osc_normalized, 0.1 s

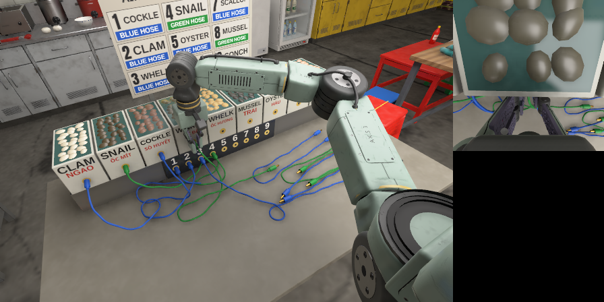R 782 106 129, 7 -1 -100, 1 -100 1, 13. Base. Camera 213 266 608, 68 -31 -67, -47 -88 -6

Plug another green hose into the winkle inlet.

[0.000, 0.000, 0.000, 0.000, 0.000, 0.000, 0.51, 0.000, 0.000, 0.000]
